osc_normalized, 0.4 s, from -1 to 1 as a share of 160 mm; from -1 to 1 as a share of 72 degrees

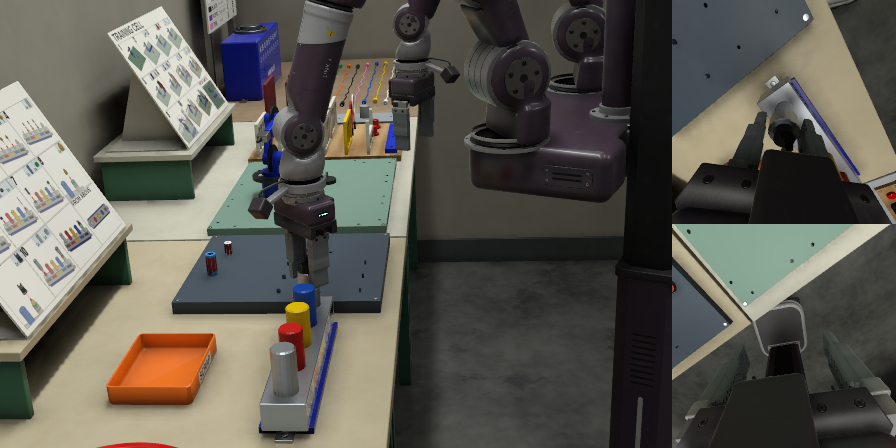R 352 -80 155, 0 0 -100, 0 -100 0, 94. L 286 429 81, 0 0 -100, -93 38 0, 43. Base. Camera -443 1526 648, 49 -80 -35, -86 -50 -6

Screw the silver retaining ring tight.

[0.000, 0.000, 0.000, 0.000, 0.000, 0.000, -1.00, -0.003, -0.001, -0.001, -0.001, 0.001, 0.599, 0.08, 0.000, 0.000, 0.000]
